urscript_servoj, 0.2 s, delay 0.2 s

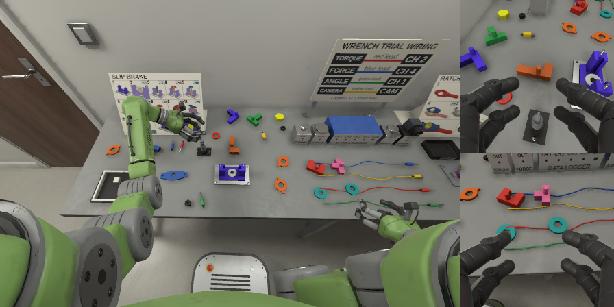R joints 80 -24 29 112 93 -126 70, 314 -463 157, 75 0 -67, 0 -100 0, 55, tips 18 -36 146, 18 35 146, -18 35 146, -18 -36 146. L joints 16 28 11 67 98 -128 55, 620 149 167, 17 -76 -63, -98 -21 0, 39, tips 18 28 146, 18 -28 147, -18 -28 147, -18 28 147. Torso joints 751. Base. Head 2 57. Camera 103 2 785, 55 2 -84, 4 -100 0
servoj([1.4042, -0.4253, 0.5046, 1.9589, 1.6189, -2.1926, 1.2291]) # right
rq_move(143) # right
set_thumb([0.018, -0.036, 0.146]) # right
set_index([0.018, 0.035, 0.146]) # right
set_middle([-0.018, 0.035, 0.146]) # right
set_ring([-0.018, -0.036, 0.146]) # right
servoj([0.2785, 0.4896, 0.1855, 1.1636, 1.7175, -2.2355, 0.9678]) # left
rq_move(175) # left
set_thumb([0.018, 0.028, 0.146]) # left
set_index([0.018, -0.028, 0.147]) # left
set_middle([-0.018, -0.028, 0.147]) # left
set_ring([-0.018, 0.028, 0.147]) # left
set_torso([0.751])
set_base([0.000, 0.000, 0.0000])
set_head([0.0351, 0.9915])

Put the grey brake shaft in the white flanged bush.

servoj([1.4052, -0.4204, 0.5093, 1.9708, 1.6377, -2.2176, 1.2603]) # right
set_index([0.018, 0.036, 0.146]) # right
set_middle([-0.018, 0.036, 0.146]) # right
servoj([0.2784, 0.4877, 0.1943, 1.1756, 1.7315, -2.2528, 0.9945]) # left
set_torso([0.727])
set_base([0.000, 0.000, -0.0003])
